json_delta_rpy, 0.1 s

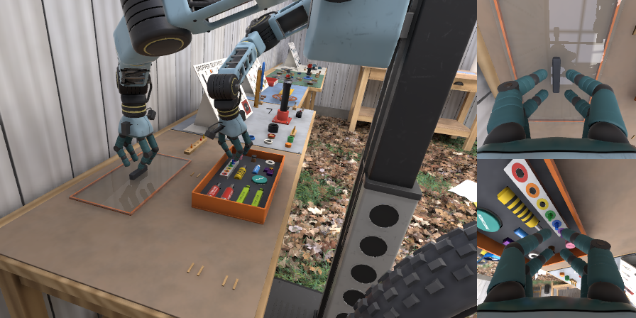R 295 -81 60, -15 -30 -94, 90 -44 0, 13, tips 19 -15 131, 19 15 131, -19 13 131, -19 -14 131. L 522 104 54, 0 0 -100, -100 -5 0, 26, tips 18 21 131, 19 -21 131, -19 -21 131, -19 21 131. Base. Camera 36 707 422, 28 -86 -42, -94 -34 8

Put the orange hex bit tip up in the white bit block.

{"right": {"position": {"x": 10.8, "y": -4.2, "z": 5.4}, "grip": 0.11, "thumb": {"thumb_x": 0.0, "thumb_y": 1.1, "thumb_z": 0.0}}}
